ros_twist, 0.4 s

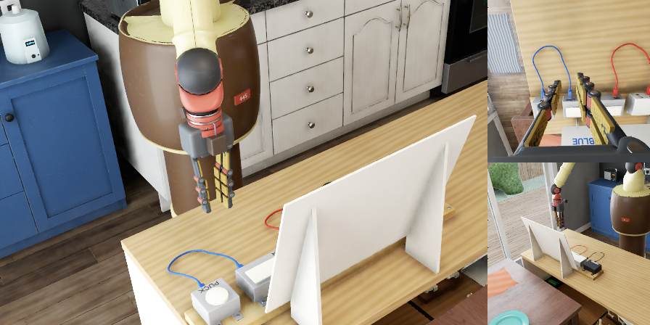R 506 -414 164, 1 -1 -100, 25 97 0, 29. Base. Camera 1255 -1073 881, -60 60 -54, 74 67 -8

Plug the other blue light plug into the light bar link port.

finished: true
